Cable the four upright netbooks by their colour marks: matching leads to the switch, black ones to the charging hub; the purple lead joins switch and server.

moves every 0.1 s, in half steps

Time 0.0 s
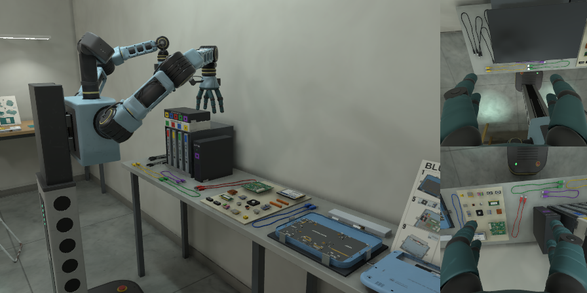C514 R488548609500600500445500583112t519434631i519566631m481566631r481434631e464507537 L429533691500600500555500417112t519566631i519434631m481434631r481566631e357502677

R499500498 L499498498
hold
hold
hold
L496500498
R496498498
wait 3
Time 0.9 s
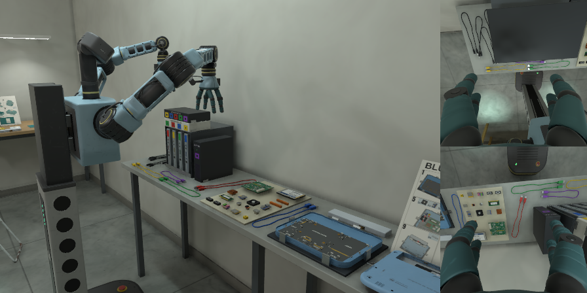C514 R488548609500600500445500583112t519434631i519566631m481566631r481434631e464507537 L429533691500600500555500417112t519566631i519434631m481434631r481566631e357502677

hold
L501500497
L505506492495500496500
L513516483486498492500
L522526471475494485500
L532536455463490480500
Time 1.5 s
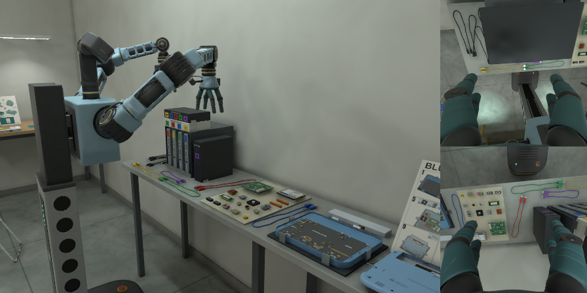C514 R488548609500600500445500583112t519434631i519566631m481566631r481434631e464507537 L431535689503600495556495417112t519566631i519434631m481434631r481566631e357503679

L539540441448484475500e489530532
L547536427434478472500e485538537
L554526414420468471500e479546543
L557508408404458471500e473558549
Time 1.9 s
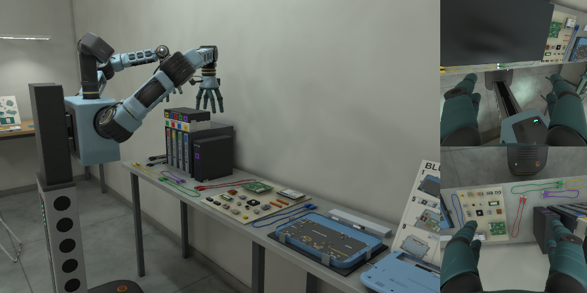C514 R488548609500600500445500583112t519434631i519566631m481566631r481434631e464507537 L440542677520590462561458433112t519566631i519434631m481434631r481566631e354509685

L556486411386446477500e465568551
L555462428370436485500e458578551
L553440456354426497500
L551426495343418510500
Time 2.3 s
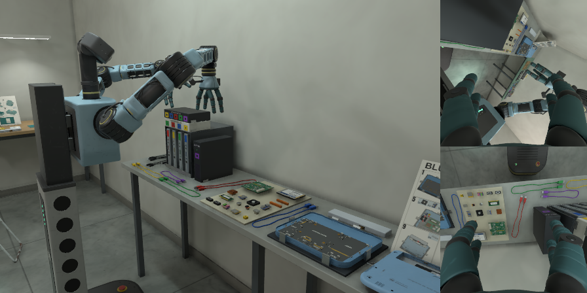C514 R488548609500600500445500583112t519434631i519566631m481566631r481434631e464507537 L450537663548545425568426499112t519566631i519434631m481434631r481566631e348520693

L552424532343414522500
L556432550357416530500
L559442548381422531500e470544513
L560444534404428530500e491526508
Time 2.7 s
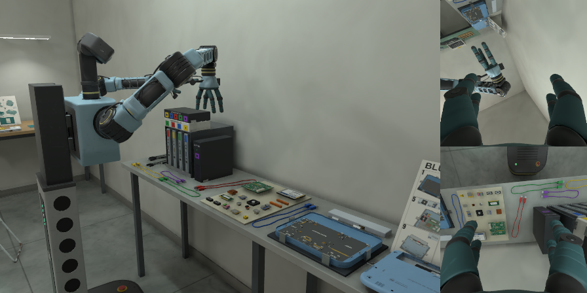C514 R487548609500600500445500583112t519434631i519566631m481566631r481434631e464507537 L460524669580495441555470578112t519566631i519434631m481434631r481566631e340531697

L553440522418432523500e503512505
L538436517426432516500e508502502
L516436519426432509500e512498500
L493434523424432501500
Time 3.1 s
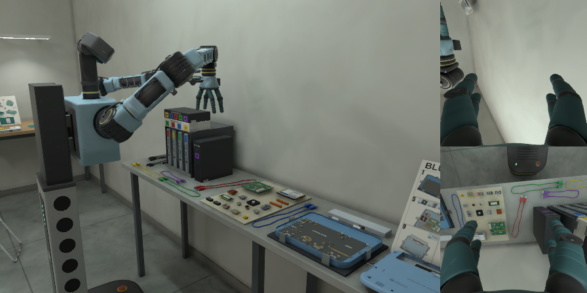C514 R488548609500600500445500583112t519434631i519566631m481566631r481434631e464507537 L469514674597488480521516596112t519566631i519434631m481434631r481566631e340532697

L469436526421432493500
L446442527419432486500
L423452532418432477500
L399468546425428475500e507498500
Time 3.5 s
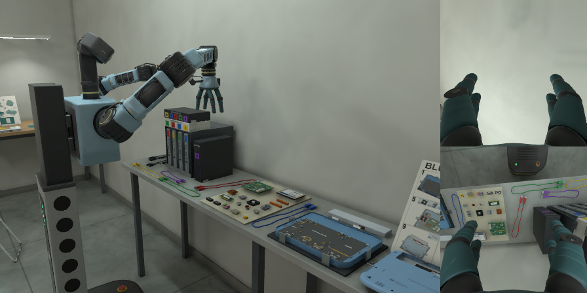C514 R488548609500600500445500583112t519434631i519566631m481566631r481434631e464507537 L462504680595484525488558581112t519566631i519434631m481434631r481566631e342531697

L371508589443416499500e487506501
L354564630465416547500e459518501
L353608639483436592500e438522498
L361628618490466616500
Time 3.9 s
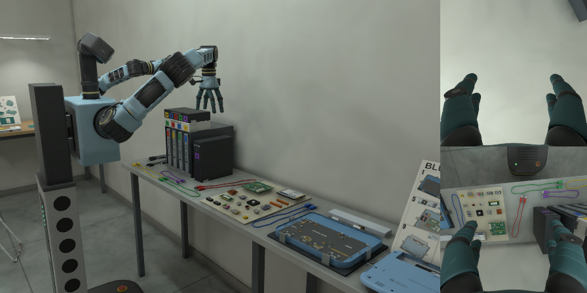C514 R488548609500600500445500583112t519434631i519566631m481566631r481434631e464507537 L440512699575509566447568551112t519566631i519434631m481434631r481566631e336534697

L371628580489496621500
L378620545483520615500
L387606514478540604500
L397590492478554588500
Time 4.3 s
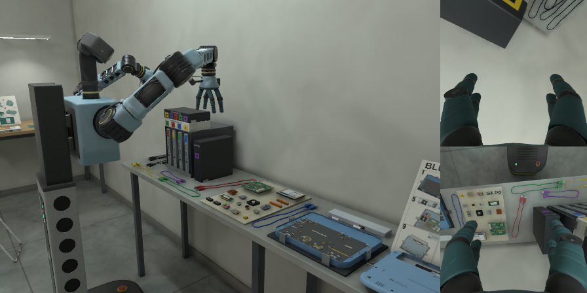C514 R488548609500600500445500583112t519434631i519566631m481566631r481434631e464507537 L419534710555557560418525551112t519566631i519434631m481434631r481566631e324539696

L414572477479564571500
L434554472482568555500
L456540470487568540500
L473528474493566527500
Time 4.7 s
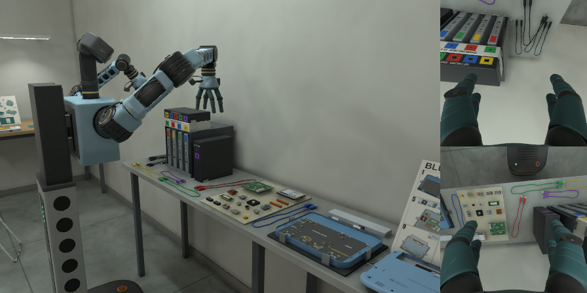C514 R487548609500600500445500583112t519434631i519566631m481566631r481434631e464507537 L406545706548581534437505578112t519566631i519434631m481434631r481566631e318544694

R501500497 L486520476499560517500
L493514481502552511500
L500508484501544506500
L502506487502534503500
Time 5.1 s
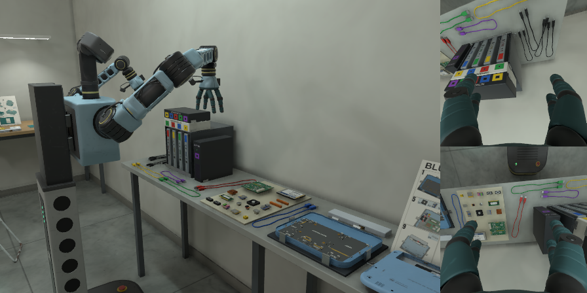C514 R488548609500600500445500583112t519434631i519566631m481566631r481434631e464507537 L405548702550585518465501594112t519566631i519434631m481434631r481566631e315546693

L502504492501526502500
L501502495502516499500
hold
hold
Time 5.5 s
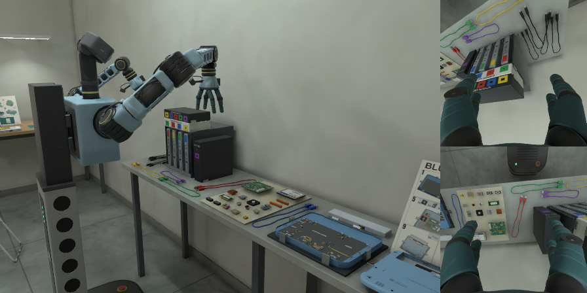C514 R488548609500600500445500583112t519434631i519566631m481566631r481434631e464507538 L405549702552585512476500597112t519566631i519434631m481434631r481566631e315547693

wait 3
L498498497
L499496494
hold
hold
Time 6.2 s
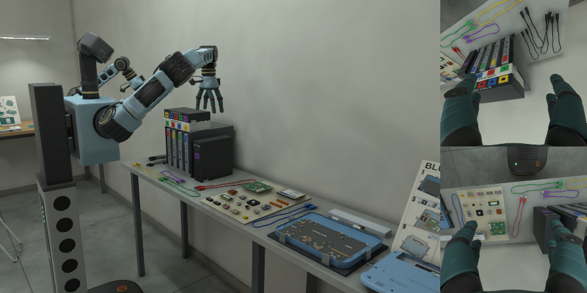C514 R488548609500600500445500583112t519434631i519566631m481566631r481434631e464507537 L405549701552585512476500597112t519566631i519434631m481434631r481566631e315547693

hold
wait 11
R494502501505494504500
R483506510513484511500e507506491
R467510522526472520500e509510480
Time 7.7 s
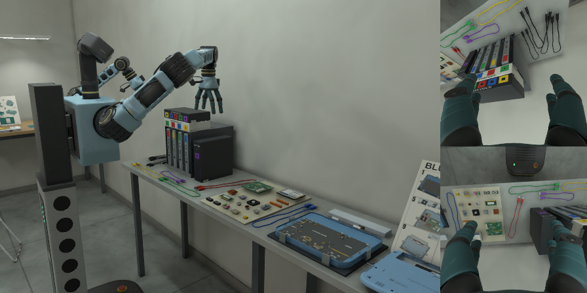C514 R486549611496600504440495580112t519434631i519566631m481566631r481434631e464508537 L405549701552585512476500597112t519566631i519434631m481434631r481566631e315547693

R451508534541460529500e513516471
R433502545558452538500e518522459
R420486553574444542500e520530448 L498498497
R411464558594444544500e521536438
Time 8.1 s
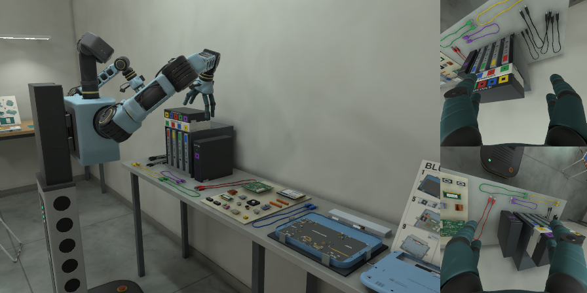C514 R474549619471591531426458553112t519434631i519566631m481566631r481434631e467511531 L405549701552585512476500597112t519566631i519434631m481434631r481566631e315547693

R411432558612450543500e521544429
R424400552628464538500e520552420
R451370539637484534500e516558414
R492348521640508528500e510566408
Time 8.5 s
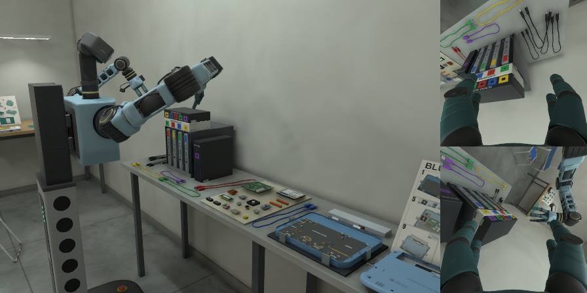C514 R461531630446542573433426493112t519434631i519566631m481566631r481434631e470518519 L405549701552585512476500597112t519566631i519434631m481434631r481566631e315547693

R539342500635538519500e502570406
R589352477618568511500e493570406
R630378452593592503500e484566411
R657414432559608497500e477562416
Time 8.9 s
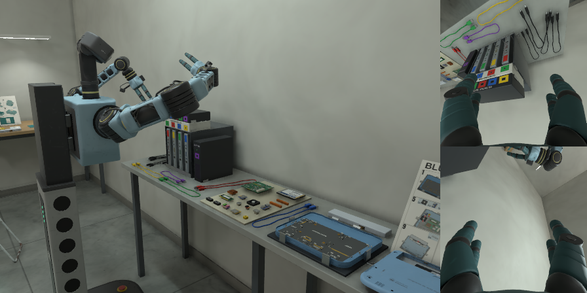C514 R477506627478482596429436472112t519434631i519566631m481566631r481434631e469528503 L405549701552585512476500597112t519566631i519434631m481434631r481566631e315547693

R665458413523616491500e472560421
R651500398488612488500e469550432
R622540388457596486500e467546441
R583568382432574487500e467540450
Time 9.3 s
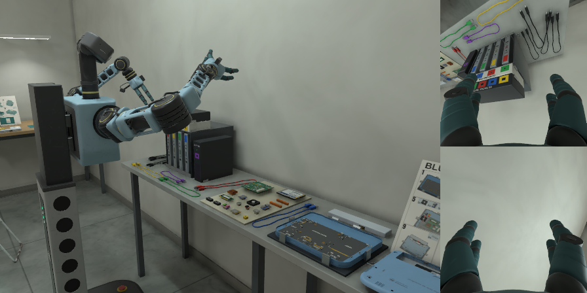C514 R503506611536487592421443523112t519434631i519566631m481566631r481434631e464537491 L405549701552585512476500597112t519566631i519434631m481434631r481566631e315547693

R541592382412550490500e468536454
R501610385400526492500
R474618387396504497500
R461616388399490502500
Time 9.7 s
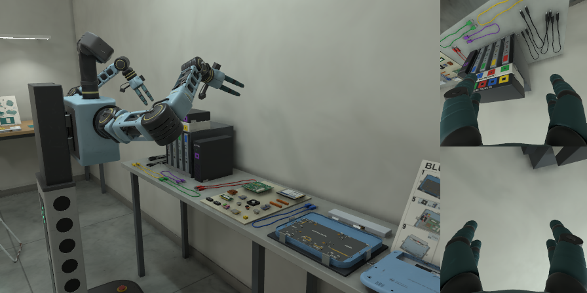C514 R504525591551533580425470559112t519434631i519566631m481566631r481434631e458543484 L405548701552585512476500597112t519566631i519434631m481434631r481566631e315547693

R462608390407482509500
R470596392418482514500
R481582397427486518500
R486568406437490519500
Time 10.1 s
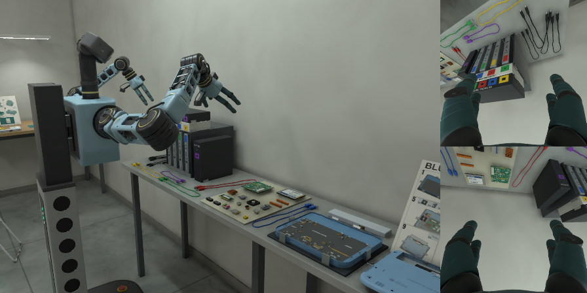C514 R500541573540569561421493561112t519434631i519566631m481566631r481434631e455546481 L405548701552585512476500597112t519566631i519434631m481434631r481566631e315547693

R490552417448494517500
R492538432460496515500
R494524450472498512500
R495514468482498509500
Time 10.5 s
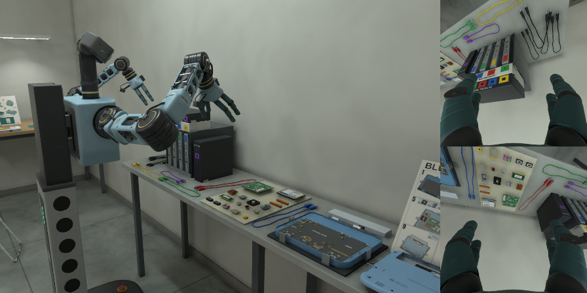C514 R498548562533583545420499559112t519434631i519566631m481566631r481434631e455546481 L405548701552585512476500597112t519566631i519434631m481434631r481566631e315547693

hold
hold
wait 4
R496498498
hold
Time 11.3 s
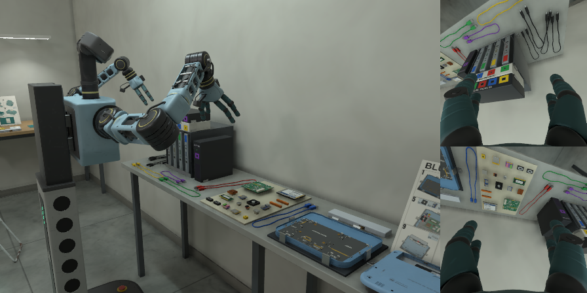C514 R498549561531585543419500559112t519434631i519566631m481566631r481434631e455546481 L405548701552585512476500597112t519566631i519434631m481434631r481566631e315547693

hold
hold
hold
B500506503
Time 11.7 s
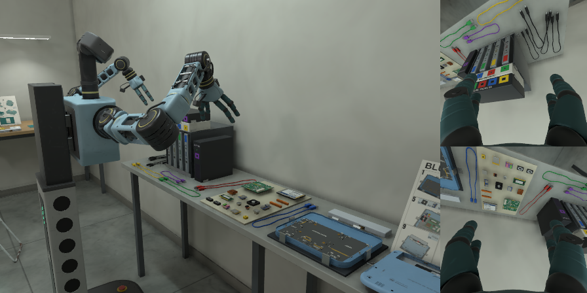C514 R498548561531585543419500559112t519434631i519566631m481566631r481434631e455546481 L405548701552585512476500597112t519566631i519434631m481434631r481566631e315547693

B498520510
B497535517
B496544522
B496546522
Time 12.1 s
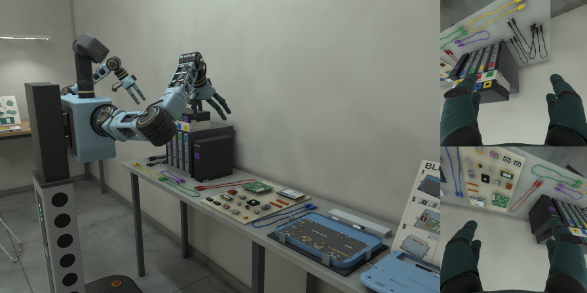C514 R491548577529585544417500555112t519434631i519566631m481566631r481434631e452546495 L392548712551585515472500596112t519566631i519434631m481434631r481566631e301547700

B496539519
B498525512
hold
hold
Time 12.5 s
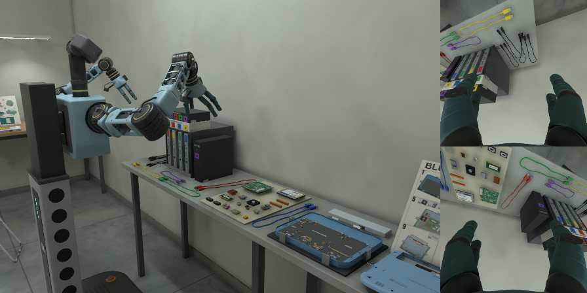C514 R482548592528585545415500552112t519434631i519566631m481566631r481434631e447546508 L378549723551585516468500595112t519566631i519434631m481434631r481566631e289546707

L508496490501500502500
hold
hold
L491502505
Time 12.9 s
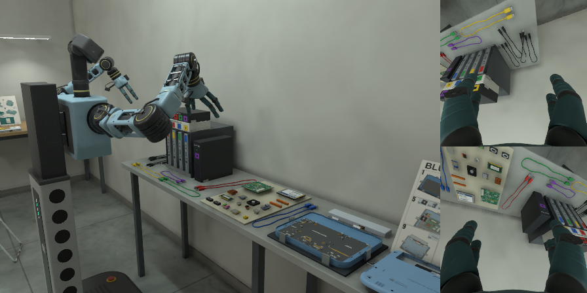C514 R483548591528585545415500552112t519434631i519566631m481566631r481434631e447546507 L379549722550585517468500595112t519566631i519434631m481434631r481566631e290546707

hold
hold
L504524491498484501500t500497500i500504500m500504500r500496500
L504552488496468505500t500488500i500512500m500512500r500488500
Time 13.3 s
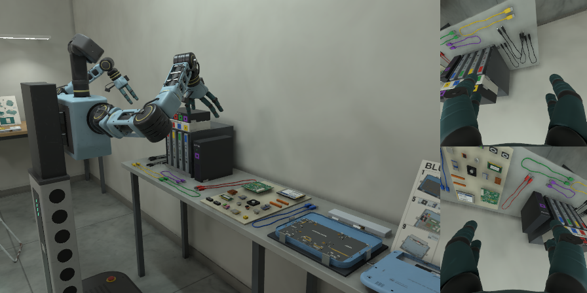C514 R483548591528585545415500552112t519434631i519566631m481566631r481434631e447546507 L379551722549585518464500593111t519564631i519436631m481436631r481564631e290547707

L510582485492450507500t500488500i500512500m500512500r500488500
L516596484489436509500t500489500i500511500m500511500r500489500
L522600482489428509500t500489500i500511500m500511500r500489500
L526598485489426509500t500489495i500511497m500511497r500489497
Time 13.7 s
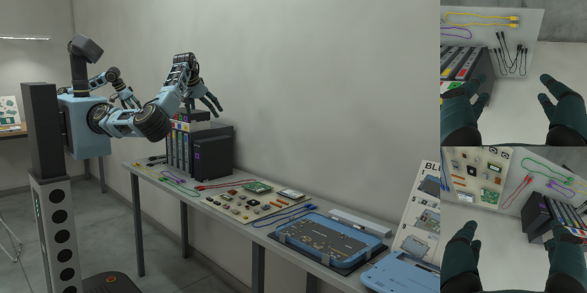C514 R483548591528585545415500552112t519434631i519566631m481566631r481434631e447546507 L382567720536589529433503574081t519548631i519451631m481451631r481549631e291547708

L522594487489424509500t500489490i500511492m500511492r500489492
L519592489491424508500t500483482i500514485m500514485r500486485
L513592490490424506500t500486485i500515483m500515483r500485483
L508590490491424505500t500491490i500512487m500512487r500487487e560494522
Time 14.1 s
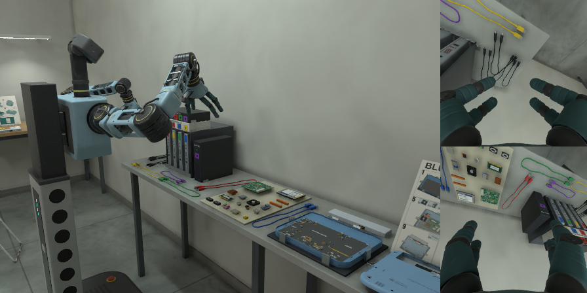C514 R483548591528585545415500552112t519434631i519566631m481566631r481434631e447546507 L385583718517592535408502538044t519529613i519469616m481469616r481531616e301546712

L504590491490422503500t500496498i500509496m500509496r500491496
L500592488489422502500t500499499i500503497m500503497r500497497
L498594485489422502500t500493497i500510496m500510496r500490496
L496598481490424499500t500486492i500520488m500520488r500480488
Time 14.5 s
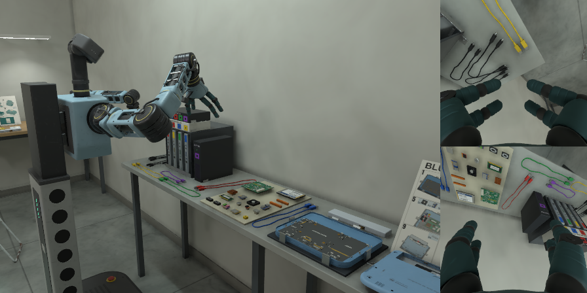C514 R483548591528585545415500552112t519434631i519566631m481566631r481434631e447546507 L385596717501594534400501499034t519525611i519475612m481475612r481524612e310546716

L498604478490424499500t500499499i500502499m500502499r500499499
L500610477489424497500t500507503i500492502m500492502r500509502
L502616480488428496500t500509504e545530508
L502616485488438496500e537532503
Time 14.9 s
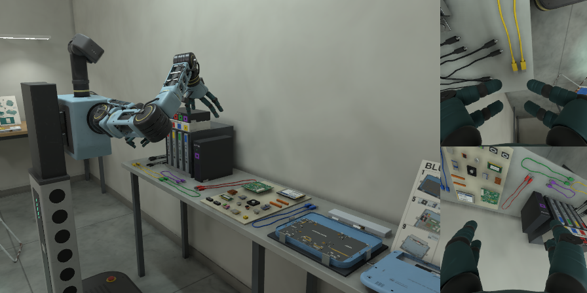C514 R483548591528585545415500552112t519434631i519566631m481566631r481434631e447546507 L386618713487596524412500452034t519526611i519476611m481476611r481525611e318551717

L501606490491458496500e532526502
L500586496r500501500e523526500
L499554498499492498500i500499500m500499500
hold
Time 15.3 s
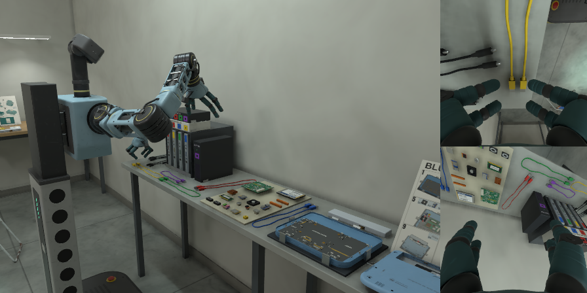C514 R483548591528585545415500552112t519434631i519566631m481566631r481434631e447546507 L386631712485597519420499440036t519526611i519474611m481474611r481526611e322555718

hold
hold
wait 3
L497500502
hold
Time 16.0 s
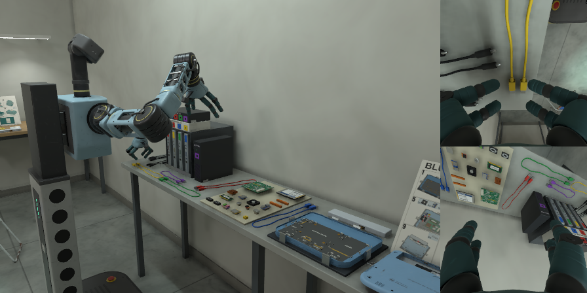C514 R483548591528585545415500552112t519434631i519566631m481566631r481434631e447546507 L386632712485597520420500440037t519526611i519474611m481474611r481526611e322556717

hold
L498498501
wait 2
Lm500507505r500493505
hold
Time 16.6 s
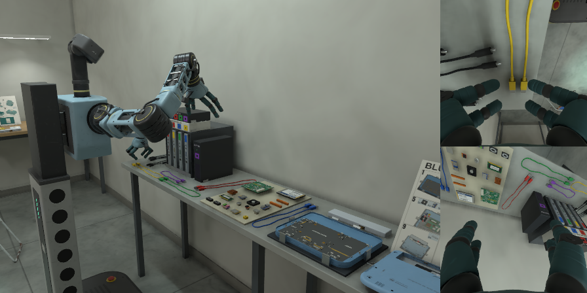C514 R483548591528585545415500552112t519434631i519566631m481566631r481434631e447546507 L386631712485597520420500440037t519526611i519474611m481476614r481524613e322556717

Lm500507505r500493505
Lm500507504r500493504
Lm500508504r500492504
Lm500508504r500492504
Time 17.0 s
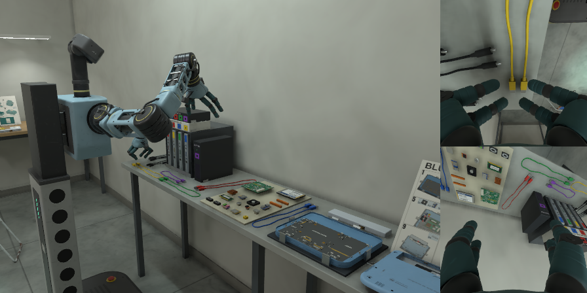C514 R483548591528585545415500552112t519434631i519566631m481566631r481434631e447546507 L386631712485597520420500440037t519526611i519474611m481485619r481515619e322556717

Lm500508503r500492503
Lm500506503r500493503
Lm500502504r500497504
Lm500499505r500501505
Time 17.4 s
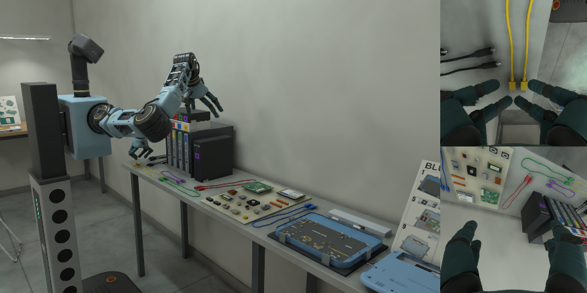C514 R483548591528585545415500552112t519434631i519566631m481566631r481434631e447546507 L386631712485597520420500440037t519526611i519474611m481491623r481509623e322556717

Lm500497505r500504505
Lm500495505r500506505
Lm500494505r500506505
Lm500494504r500506504
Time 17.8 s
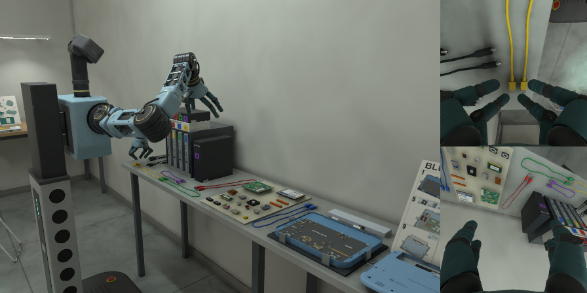C514 R483548591528585545415500552112t519434631i519566631m481566631r481434631e447546507 L386631712485597520420500440037t519526611i519474611m481485630r481515629e322556717

hold
hold
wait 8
L505516501499498498500
L511532503499496498500
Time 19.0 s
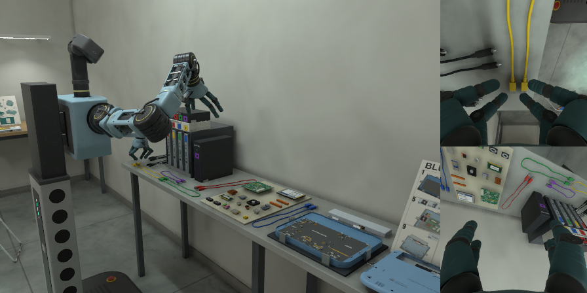C514 R483548591528585545415500552112t519434631i519566631m481566631r481434631e447546507 L386633713485597519420500440037t519526611i519474611m481482631r481518631e323556717

L511540503
L505538501
L498528497
L491520493
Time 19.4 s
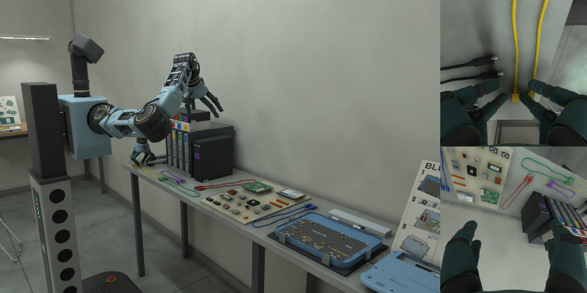C514 R483548591528585545415500552112t519434631i519566631m481566631r481434631e447546507 L387639713485597519421500439037t519526611i519474611m481482631r481518631e325558717

L491514493
L496510498
hold
hold
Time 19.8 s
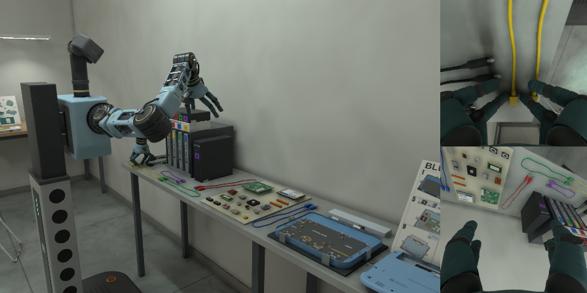C514 R483548590528585545415500552112t519434631i519566631m481566631r481434631e447546507 L387640712485597519421500439037t519526611i519474611m481482631r481518631e325559717

hold
L497500499m500499501
L497498499m500498501
hold
Lm500497501
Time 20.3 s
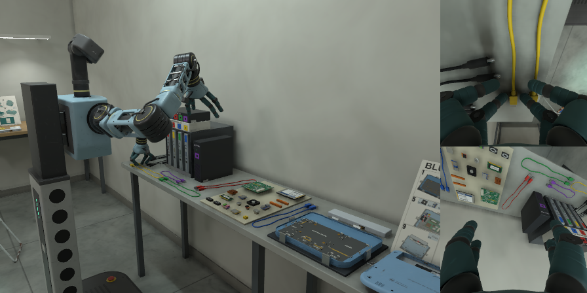C514 R483549591528585545415500552112t519434631i519566631m481566631r481434631e447546507 L387640712485597519421500439037t519526611i519474611m481482631r481518631e325559717

Lm500497500
hold
hold
Lm500517496r500483496
Lm500521492r500479492
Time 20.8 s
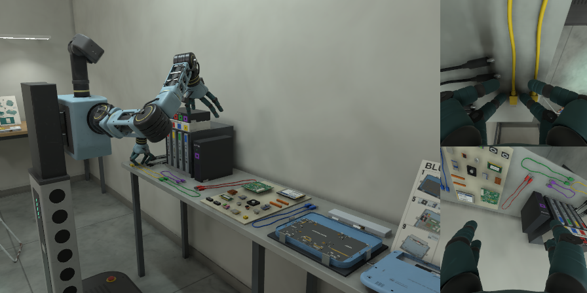C514 R483548591528585545415500552112t519434631i519566631m481566631r481434631e447546507 L387640712485597519421500439037t519526611i519474611m481483631r481515631e325559717

Lm500520491r500480491
Lm500520491r500480490
Lm500520490
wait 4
L500474500
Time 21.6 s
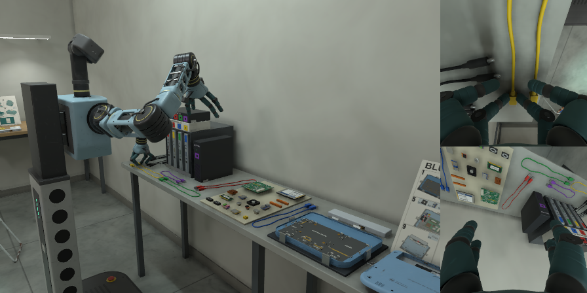C514 R483548591528585545415500552112t519434631i519566631m481566631r481434631e447546507 L387640712485597519421500439037t519526611i519474611m481487630r481511630e325559717

L497450499501502497500
L495430499499516491500
L490426495497532483500
L485418495495548475500
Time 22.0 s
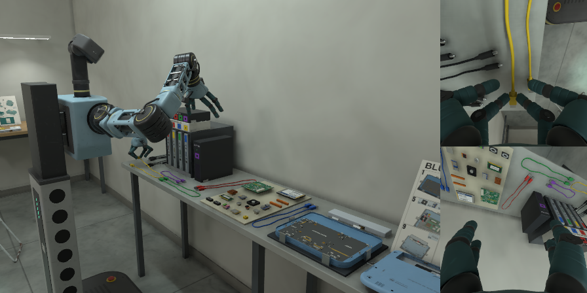C514 R483549591527585545415500552112t519434631i519566631m481566631r481434631e447546507 L386629712494598519415505448037t519526611i519474611m481487630r481511630e319556717

L481408495493560469500
L479398496496566465500
L479388496498566466500
L482378497503566466500
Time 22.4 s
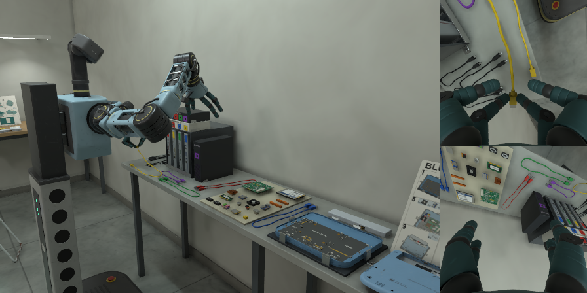C514 R483548591527585545415500552112t519434631i519566631m481566631r481434631e447546507 L384614711516598515404519478037t519526611i519474611m481487630r481511630e299553712

L483368499504566465500
L484356500509564464500
L487346501513562467500
L489342502515556470500
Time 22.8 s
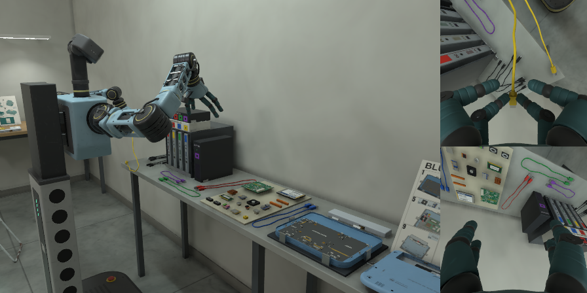C514 R483548591528585545415500552112t519434631i519566631m481566631r481434631e447546507 L382587711542590508410540519037t519526611i519474611m481487630r481511630e284552703

L491340501517550474500
L496338500519542477500
L498338501521536480500
L502338499521530485500
